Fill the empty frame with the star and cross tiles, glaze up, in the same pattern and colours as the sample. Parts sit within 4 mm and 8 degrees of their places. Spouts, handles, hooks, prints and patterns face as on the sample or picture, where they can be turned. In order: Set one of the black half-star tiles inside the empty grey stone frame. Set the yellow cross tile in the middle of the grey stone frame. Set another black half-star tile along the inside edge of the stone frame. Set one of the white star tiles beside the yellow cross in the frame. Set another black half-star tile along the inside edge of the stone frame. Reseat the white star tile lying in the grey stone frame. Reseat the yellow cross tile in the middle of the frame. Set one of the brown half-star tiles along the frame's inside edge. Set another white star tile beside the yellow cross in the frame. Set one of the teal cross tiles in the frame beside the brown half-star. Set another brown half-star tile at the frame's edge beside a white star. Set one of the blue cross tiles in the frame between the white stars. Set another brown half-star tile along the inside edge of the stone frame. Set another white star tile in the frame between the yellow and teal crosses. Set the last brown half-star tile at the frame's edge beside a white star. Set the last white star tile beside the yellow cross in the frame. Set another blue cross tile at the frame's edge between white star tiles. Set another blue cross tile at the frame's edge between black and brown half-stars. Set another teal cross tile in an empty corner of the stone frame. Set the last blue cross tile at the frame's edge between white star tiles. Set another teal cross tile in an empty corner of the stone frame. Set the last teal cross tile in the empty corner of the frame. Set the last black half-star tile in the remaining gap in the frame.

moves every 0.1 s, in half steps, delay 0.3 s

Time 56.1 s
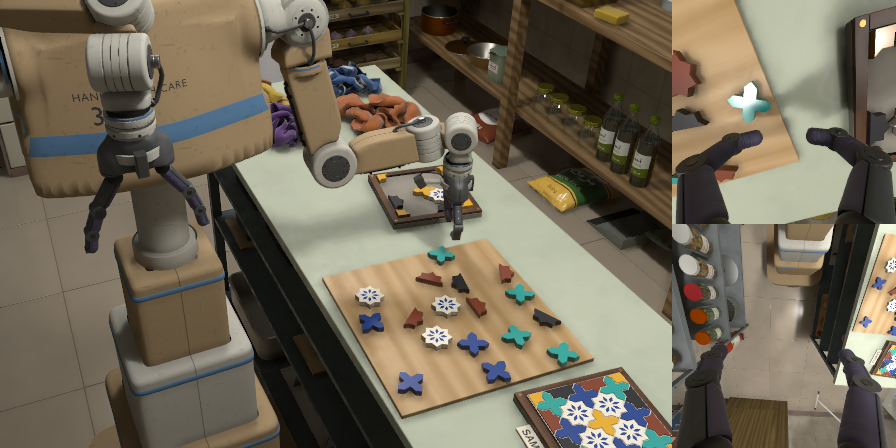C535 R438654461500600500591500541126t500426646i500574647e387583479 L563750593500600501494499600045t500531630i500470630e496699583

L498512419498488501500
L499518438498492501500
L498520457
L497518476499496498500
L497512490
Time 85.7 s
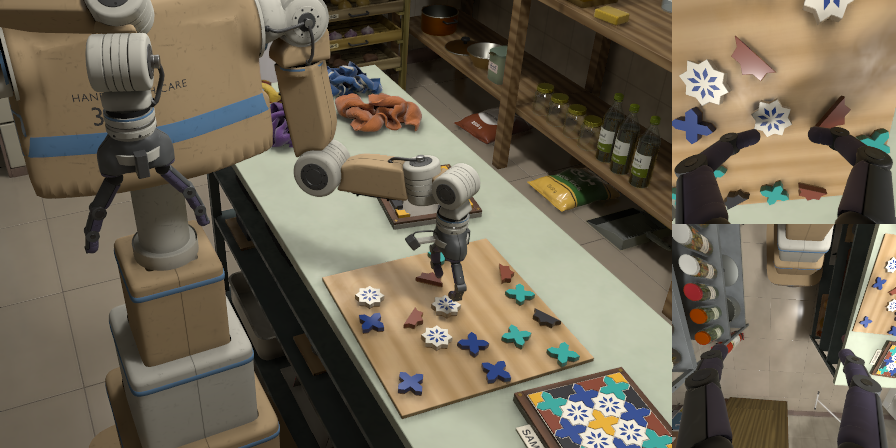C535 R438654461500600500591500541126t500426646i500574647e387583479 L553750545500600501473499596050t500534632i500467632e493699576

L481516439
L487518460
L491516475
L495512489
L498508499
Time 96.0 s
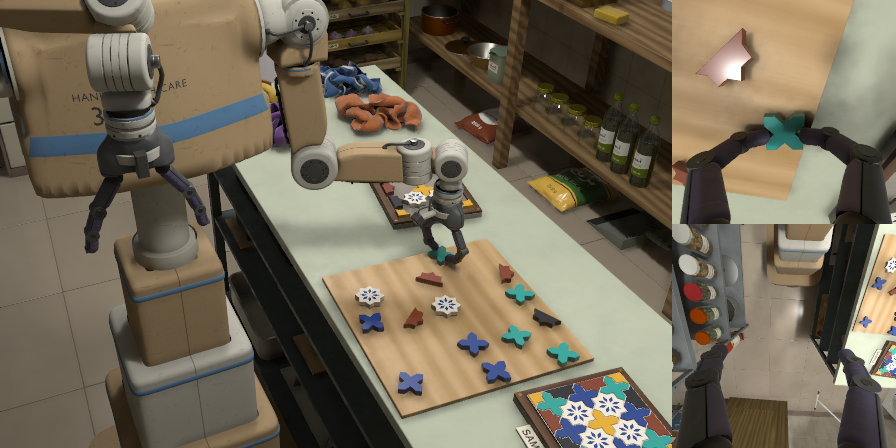C535 R438654461500600500591500541126t500426646i500574647e387583479 L557759584500600500442500582029t500524630i500478631e489700584

L498490501t500498498i500506497
L499484502t500497499i500505498
L497476505
L494468510
L492464525500496500500
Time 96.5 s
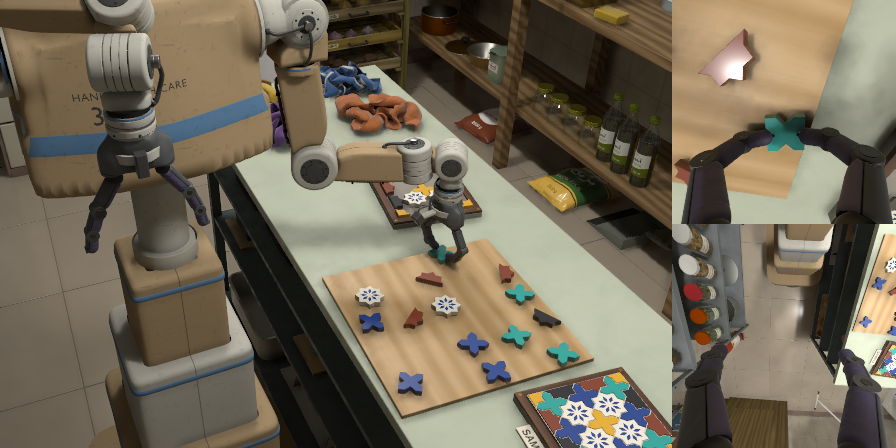C535 R438654461500600500591500541126t500426646i500574647e387583479 L557758584500600500442500582027t500524630i500480630e489700584

L489466542500492500500
L485470566500490500500
L480474586500488500500
L478482591501486502500t500496499i500505498
L476488594502484501500i500506497
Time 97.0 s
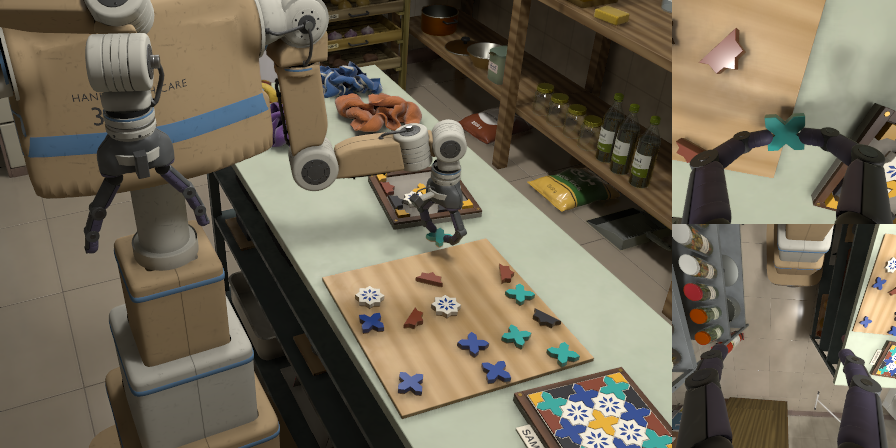C535 R438654461500600500591500541126t500426646i500574647e387583479 L556751591501600500439501579027t500524630i500480630e489700583

L474492594502484499500t500495498i500507497
L474496592502486499500
L471498591501486502500
L469496592501484502500t500494497i500508496
L467496590502484499500i500509496
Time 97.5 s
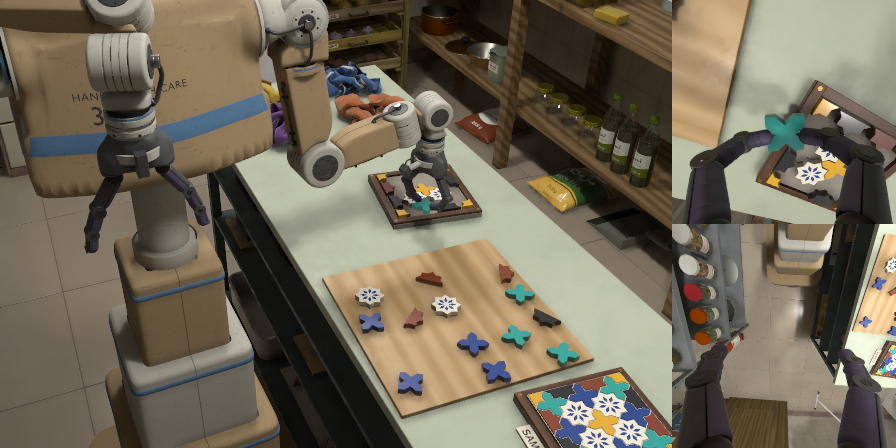C535 R438654461500600500591500541126t500426646i500574647e387583479 L550748616501600499429501570027t500524630i500480630e490700585

L464496593502486499500i500510496
L462498587502486499500
L462500587502486501500
L467508576502488501500
L474516557502490499500
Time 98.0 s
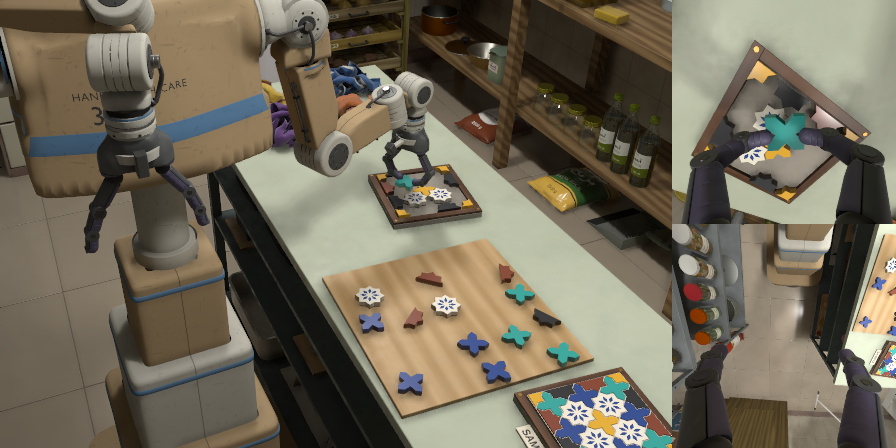C535 R438654461500600500591500541126t500426646i500574647e387583479 L541748641500600499420501560027t500524630i500480631e494699593

L482518538502492499500
L487516522
L493514510i500508496
L497510503t500496498i500505498
L498504501t500497498i500504498
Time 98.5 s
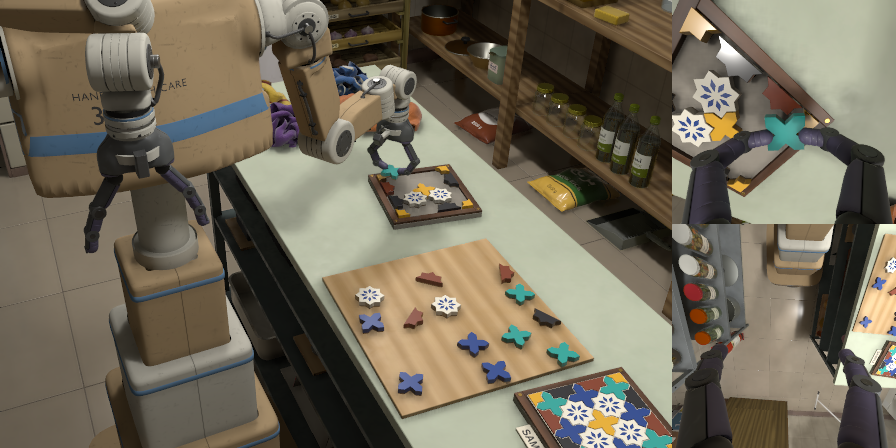C535 R438654461500600500591500541126t500426646i500574647e387583479 L535752657500600500414500552027t500524630i500480631e495697601

L498500501
hold
hold
L498502501
L500506500
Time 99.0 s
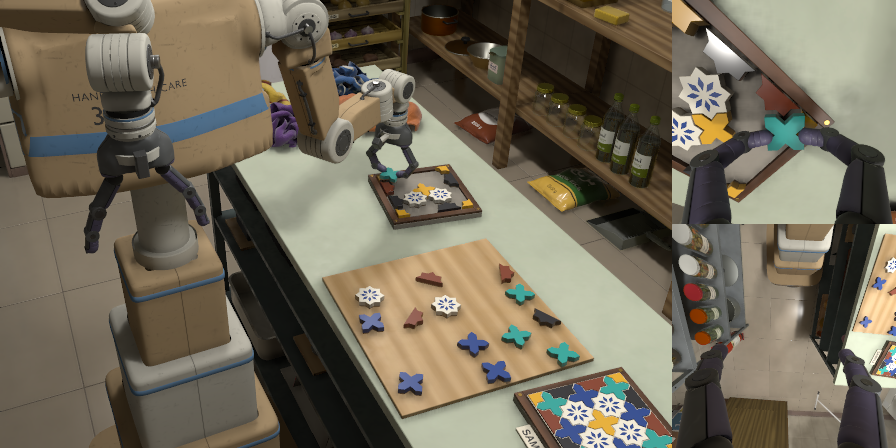C535 R438654461500600500591500541126t500426646i500574647e387583479 L534754657500600500414500552027t500523630i500480631e495697602

L501508502
L499508502
L496506501
L496504501
hold
